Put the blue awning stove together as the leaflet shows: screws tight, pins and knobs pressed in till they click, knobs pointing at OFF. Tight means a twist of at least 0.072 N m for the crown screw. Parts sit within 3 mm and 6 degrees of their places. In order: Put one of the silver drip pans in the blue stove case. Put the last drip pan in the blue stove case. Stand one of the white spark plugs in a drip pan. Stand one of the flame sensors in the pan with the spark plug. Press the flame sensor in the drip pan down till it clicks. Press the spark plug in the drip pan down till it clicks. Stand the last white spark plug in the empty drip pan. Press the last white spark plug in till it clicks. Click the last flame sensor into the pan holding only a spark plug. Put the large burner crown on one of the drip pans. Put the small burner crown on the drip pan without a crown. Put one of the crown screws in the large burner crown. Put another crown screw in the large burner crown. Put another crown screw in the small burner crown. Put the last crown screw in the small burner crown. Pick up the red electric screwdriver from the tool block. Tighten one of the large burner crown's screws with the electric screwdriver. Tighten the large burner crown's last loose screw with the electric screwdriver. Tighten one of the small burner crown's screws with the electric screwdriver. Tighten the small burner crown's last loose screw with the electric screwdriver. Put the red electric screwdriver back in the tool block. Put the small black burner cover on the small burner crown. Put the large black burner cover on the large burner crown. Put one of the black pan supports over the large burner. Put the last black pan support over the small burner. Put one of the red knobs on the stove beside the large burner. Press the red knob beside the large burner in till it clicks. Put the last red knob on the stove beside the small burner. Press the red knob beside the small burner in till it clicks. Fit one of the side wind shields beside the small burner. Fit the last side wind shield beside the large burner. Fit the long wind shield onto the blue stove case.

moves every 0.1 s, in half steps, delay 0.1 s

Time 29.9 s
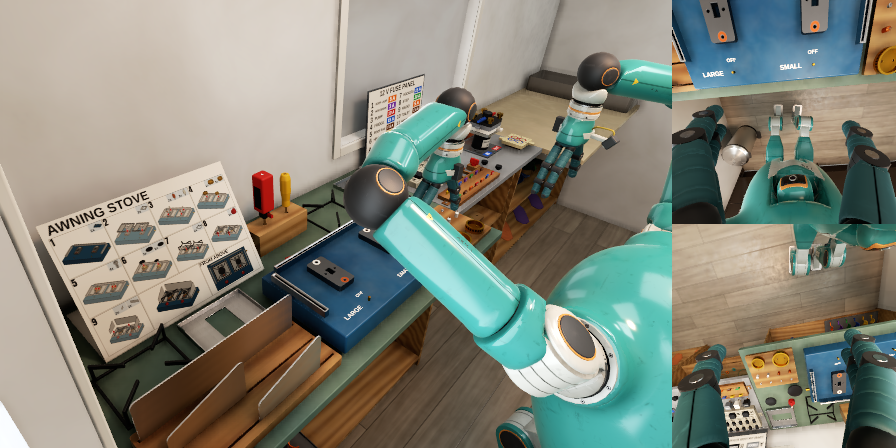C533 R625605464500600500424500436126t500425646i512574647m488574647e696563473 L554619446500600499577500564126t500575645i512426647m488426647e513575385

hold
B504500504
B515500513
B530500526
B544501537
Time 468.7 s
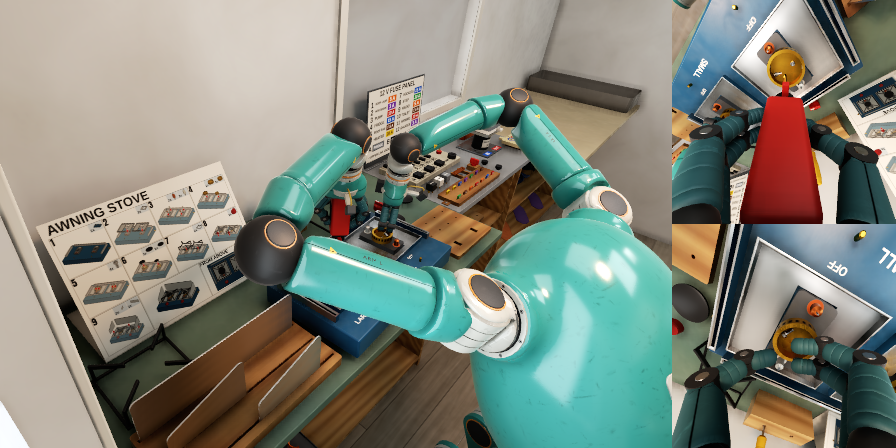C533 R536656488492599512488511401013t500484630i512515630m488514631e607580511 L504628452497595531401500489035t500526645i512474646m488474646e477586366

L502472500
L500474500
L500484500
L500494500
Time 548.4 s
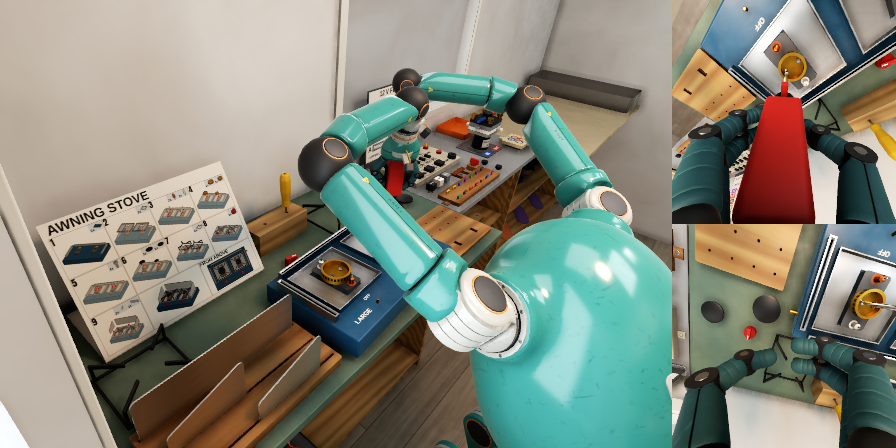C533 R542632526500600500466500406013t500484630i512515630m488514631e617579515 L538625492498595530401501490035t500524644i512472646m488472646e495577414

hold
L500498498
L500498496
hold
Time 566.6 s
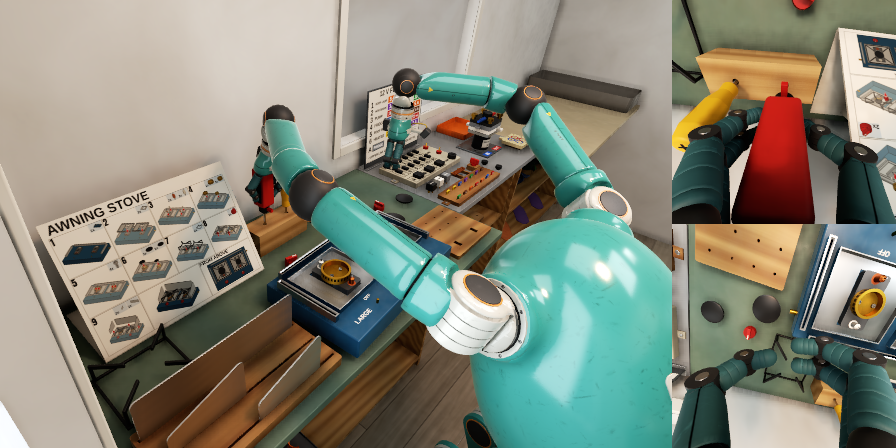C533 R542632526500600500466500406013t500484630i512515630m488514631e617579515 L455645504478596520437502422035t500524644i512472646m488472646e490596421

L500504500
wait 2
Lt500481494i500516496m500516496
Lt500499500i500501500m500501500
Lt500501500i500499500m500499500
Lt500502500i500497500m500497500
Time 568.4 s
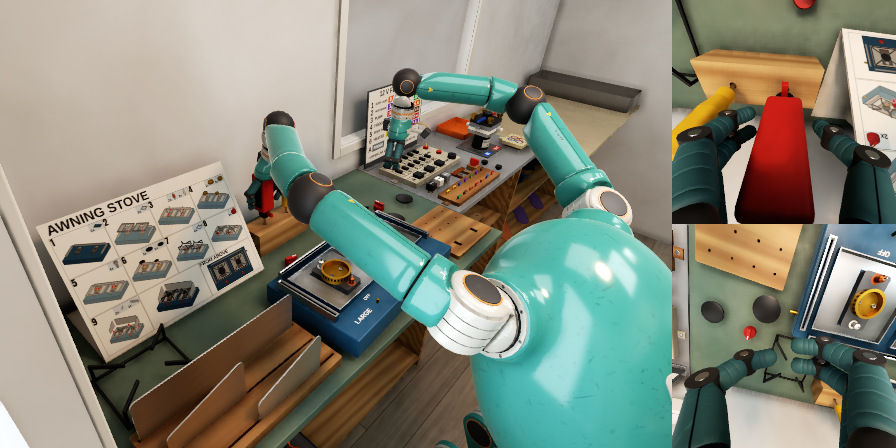C533 R542632526500600500466500406013t500484630i512515630m488514631e617579515 L455647504478596520437502422063t500541646i512461647m488461647e489597420

Rt500464518i500536518m500536518
Rt500453514i500549514m500549514
Rt500459505i500544505m500544505
Rt500473498m500527498
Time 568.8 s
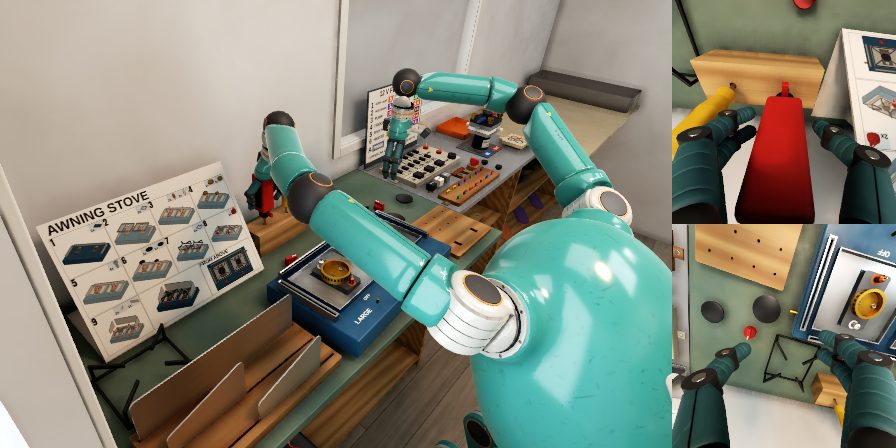C533 R542632526500600500466500406092t500446648i512554649m488554649e617579515 L455647504478596520437502422063t500541646i512461647m488461647e489597420

Rt500485497i500513497m500513497
Rt500493498
hold
Ri500501500
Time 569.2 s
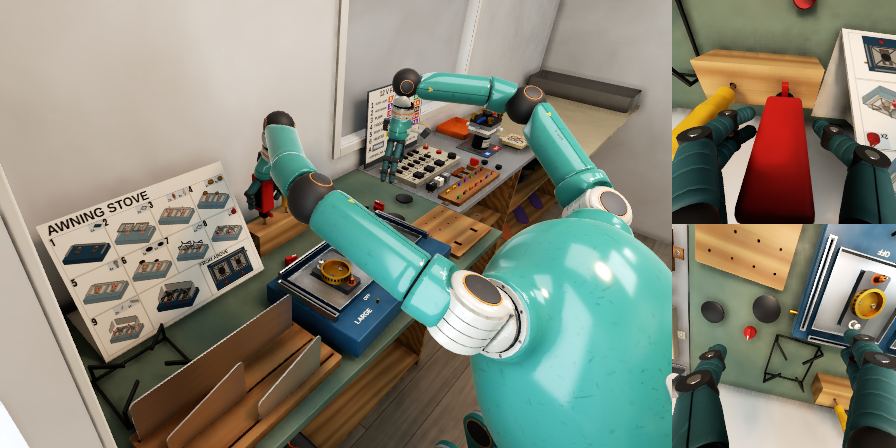C533 R542632526500600500466500406126t500426646i512573646m488573647e617579515 L455647504478596520437502422063t500541646i512461647m488461647e489597420

R506508510500502500500t500509500i500491500m500491500 L510496492
R516524530500504500500t500513500i500487500m500488500 L528490476
R528540552500504500500i500488500m500488500 L542482466
R538554568500504500500t500508500i500489500m500489500 L550478460
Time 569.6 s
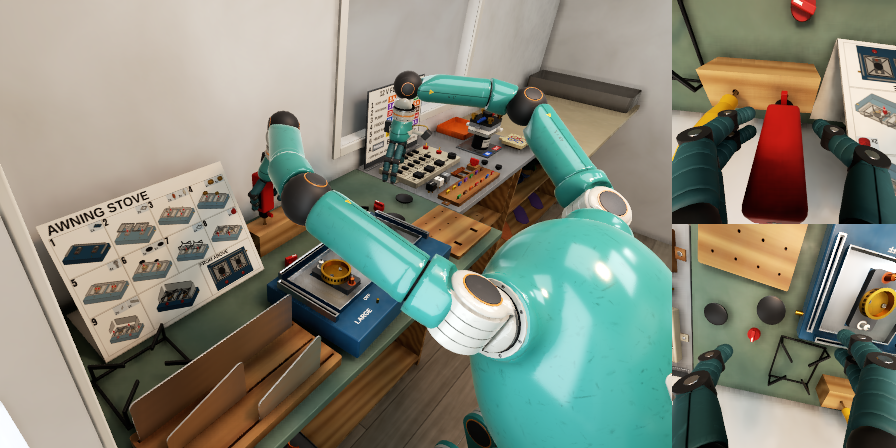C533 R544636531500600500465500406111t500435646i512564647m488564647e618580516 L459646500478595520437502422063t500541646i512461647m488461647e487595416

R542560578500506500500t500506500i500488500m500489500 L542484468
R544562580500508500500t500506500i500488500m500489500 L520496484
R544562580500506500500t500506500i500488500m500489500 L504504496
R542562582502506500500t500507500i500495500m500496500
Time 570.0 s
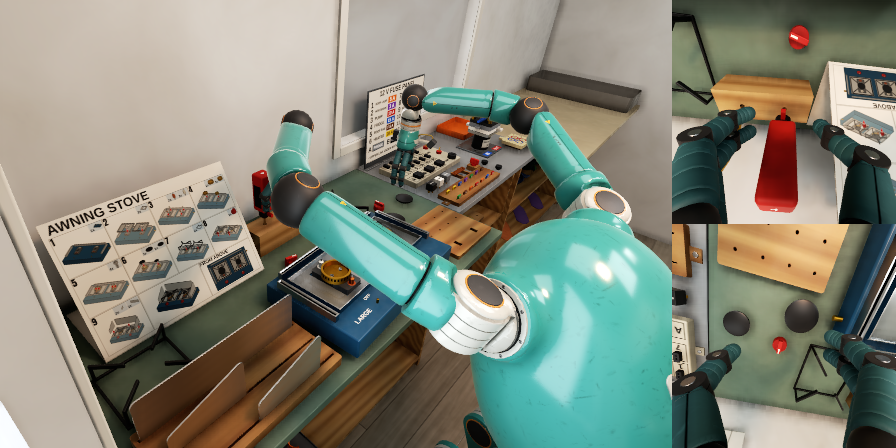C533 R553649548500600499460499408091t500443646i512550647m488551647e623588521 L466643495478595520437502422063t500541646i512461647m488461647e484591408

R542560580502506500500t500507500i500495500m500496500
R542558576502506500500t500508500m500496500
R538552568502506498500t500501500i500496500
R528540554t500514499i500486499m500486499
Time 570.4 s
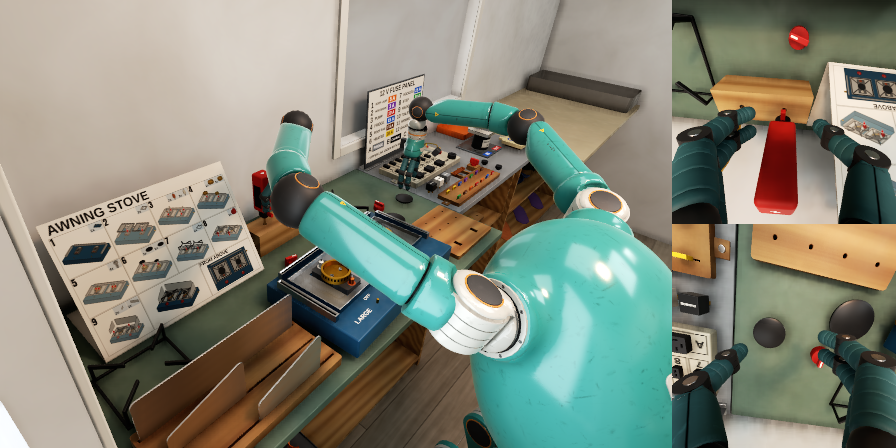C533 R562662565500600500456500410077t500451646i512545647m488546647e626597524 L465643495478595520437502422063t500541646i512461647m488461647e484591408

R516526534502502500500t500503500i500499500m500499500
R508510514t500503500i500499500m500498500
Rt500497500i500507500m500506500
hold
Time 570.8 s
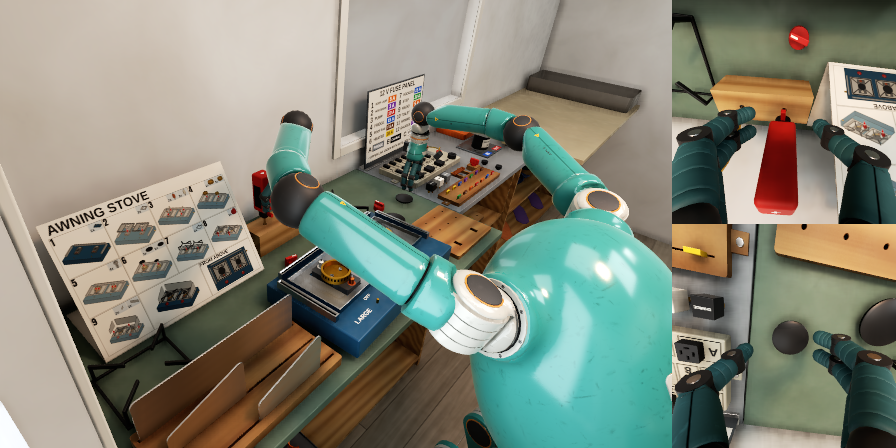C533 R565667571500600500455500411067t500456646i512540647m488541647e624601525 L465644495478595520437502422063t500541646i512461647m488461647e484591408

Rm500503500
hold
hold
R490522498
R482546498e480518498
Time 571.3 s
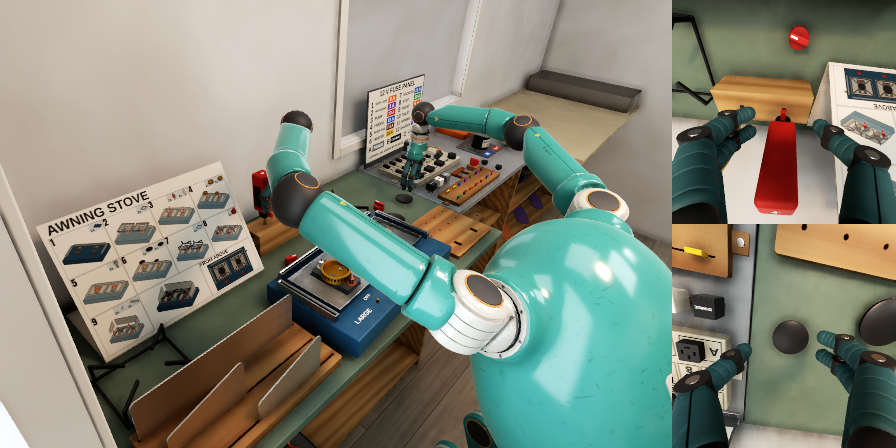C533 R565667571500600500455500411072t500455646i512544646m488544647e625601525 L465644495478595520437502422063t500541646i512461647m488461647e484591408

R480554498
R484548498
R492542498
R496532500 L502500500
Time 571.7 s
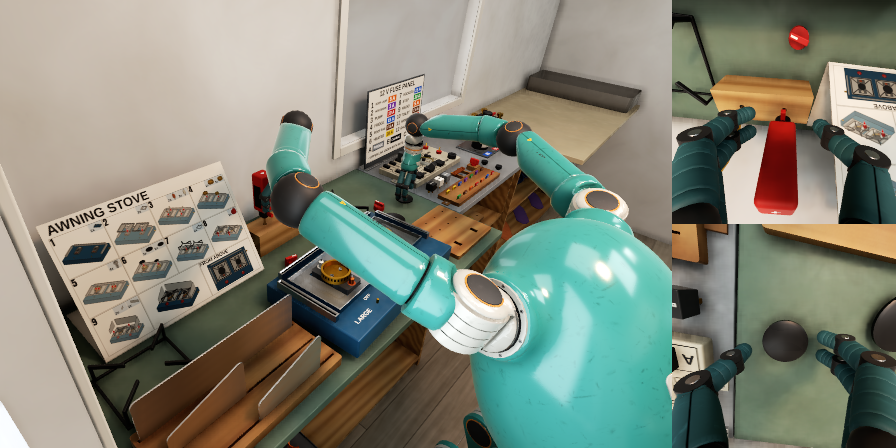C533 R561677570500600500455500411072t500455646i512544646m488544647e620606525 L465644495478595520437502422063t500541646i512461647m488461647e484591408

R498518502
R500506500
hold
hold
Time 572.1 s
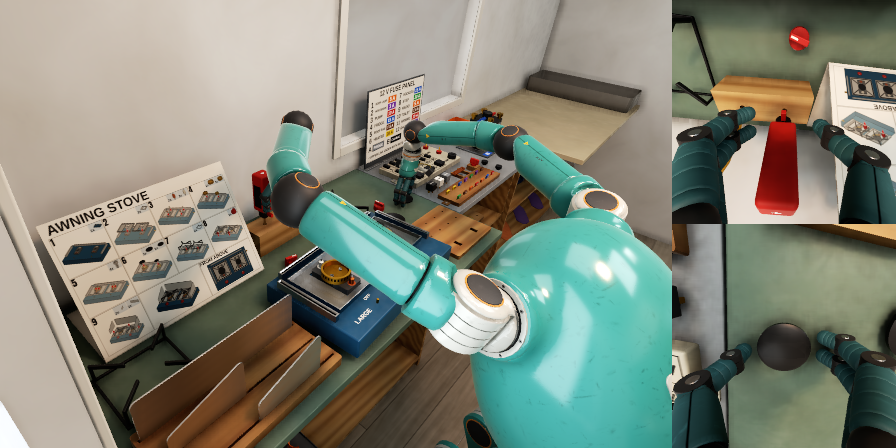C533 R561682570500600500454500411072t500455646i512544646m488544647e619609525 L466644495478595520437502422063t500541646i512461647m488461647e484591408

Rt500504500i500496500m500496500
Rt500505500i500495500m500495500
Ri500495500
Rt500505500i500495500m500495500
Rt500505500i500495500m500495500
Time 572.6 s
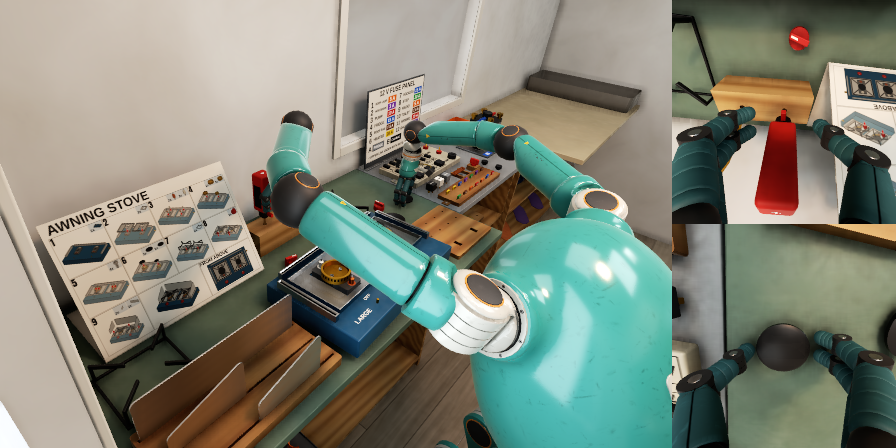C533 R561682570500600500454500411064t500459646i512540646m488541647e619608525 L466644495478595520437502422063t500541646i512461647m488461647e484591408

Rt500505500i500495500m500495500
Rt500505500i500495500m500495500
Rt500501500i500495500m500495500
Ri500499500m500499500
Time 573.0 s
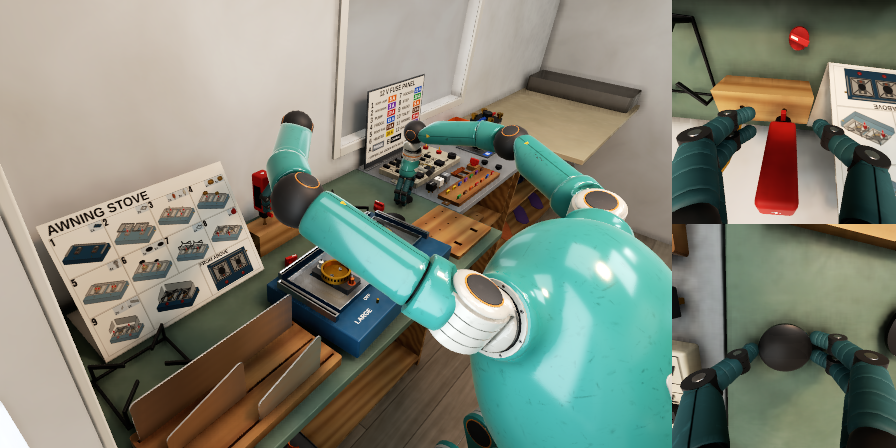C533 R561682570500600500454500411056t500463646i512536646m488537647e619608525 L466644495478595520437502422063t500541646i512461647m488461647e484591408

Rt500506499i500497500m500496500
Rt500513497i500493499m500493499
Rt500516496i500491498m500490498
Rt500514497i500490498
Ri500489498m500488498
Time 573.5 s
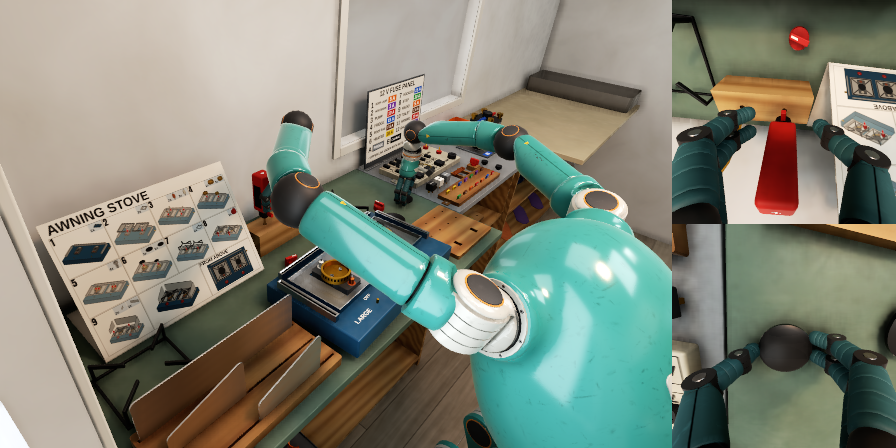C533 R561682570500600500454500411053t500465645i512535646m488536647e619608525 L466644495478595520437502422063t500541646i512461647m488461647e484591408

hold
hold
R500480500
R500458500500498500500
R498434496500496500500
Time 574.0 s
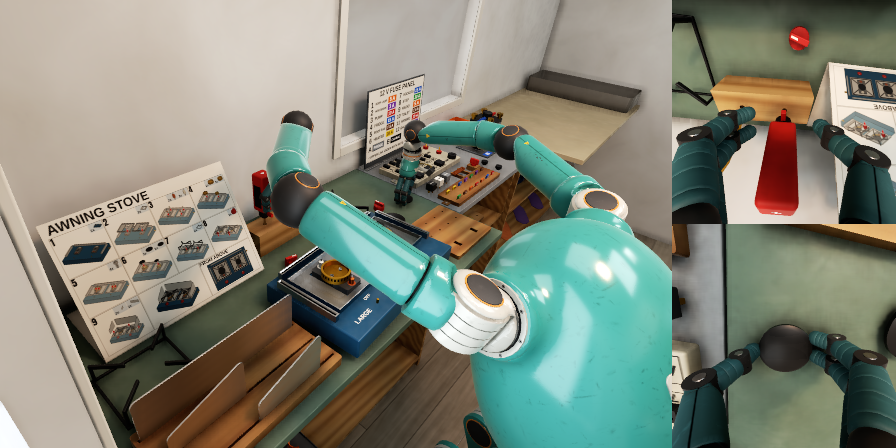C533 R561680570500600500455500411052t500466645i512535646m488536647e620608525 L466644495478595520437502422063t500541646i512461647m488461647e484591408

R494420486500492500500
R484430454500490500500
R474452422498488500500
R468466404498488500500
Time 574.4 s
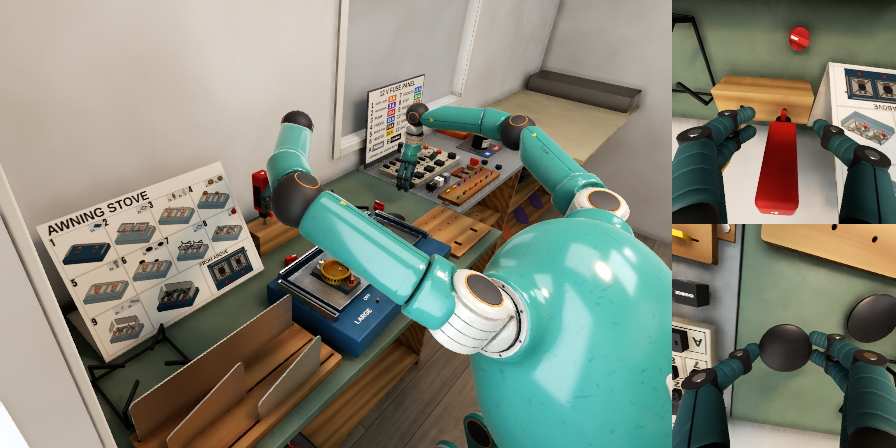C533 R559665566500600500459500409052t500466645i512535646m488535647e622600524 L466644495478595520437502422063t500541646i512461647m488461647e484591408

R466476400498490500500e508464492
R464482396498490500500e500468490
R464482396500488500500e494474490
R464480396500488500500e488474488
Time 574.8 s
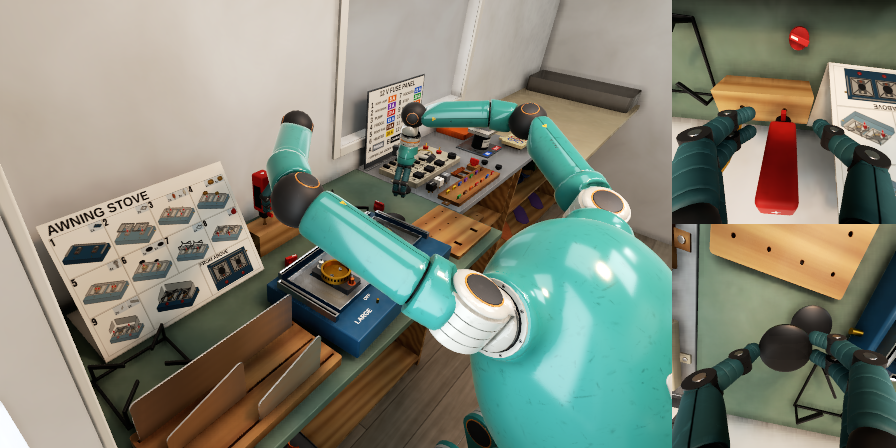C533 R553659544500600500467500405052t500466645i512535646m488535647e625592522 L466644495478595520437502422063t500541646i512461647m488461647e484591408

R464480398498490500500e480476486
R464480396498490500500e474478484
R464480396498488500500e470478482
R464480398498488500500
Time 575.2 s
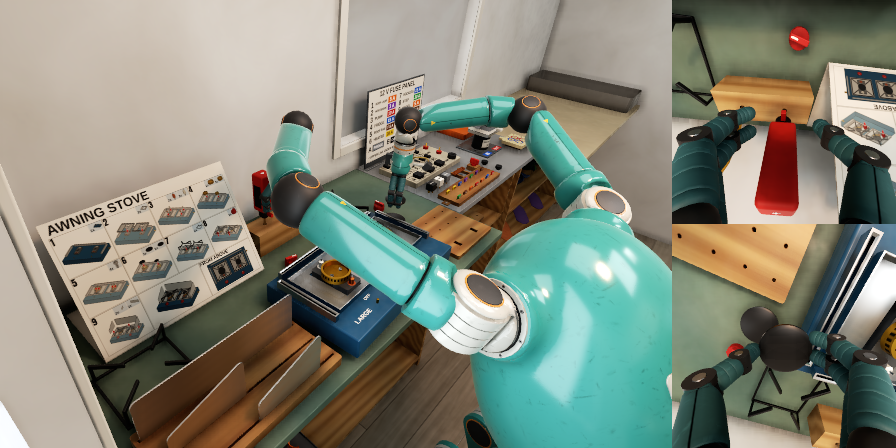C533 R546655521500600501476501403052t500466645i512535646m488535647e621586519 L466644495478596520437502422063t500541646i512461647m488461647e484591408

R464480398498490500500
R466482398498490500500
R468480402500490500500
R474484420500492500500
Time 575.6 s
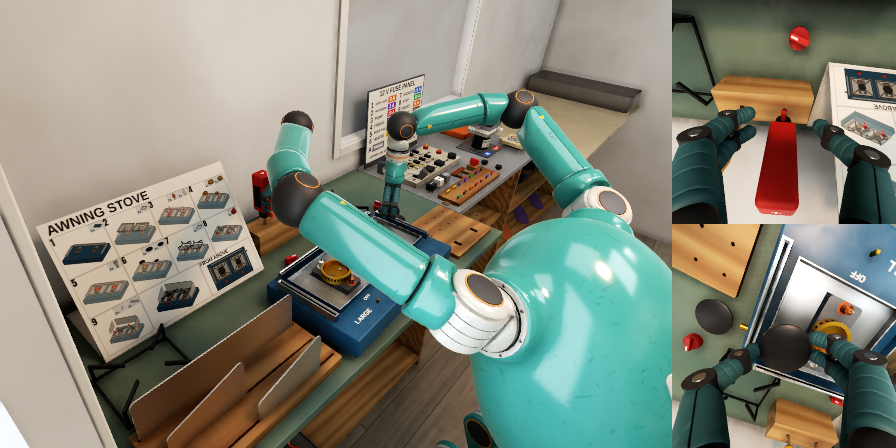C533 R539651498500600500484500401052t500466645i512535646m488535647e612582514 L466644495478595520437502422063t500541646i512461647m488461647e484591408

R480488442498494502500
R490494470498496502500
R498498492
hold
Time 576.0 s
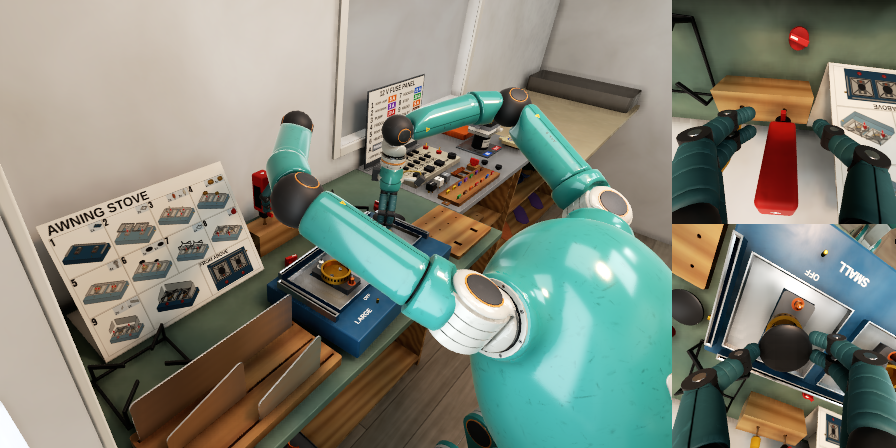C533 R535648485500600500489500401052t500466645i512535646m488535647e606580510 L466644495478595520437502422063t500541646i512461647m488461647e484591408

R500500500
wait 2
R500520502
R500538504
R502542506
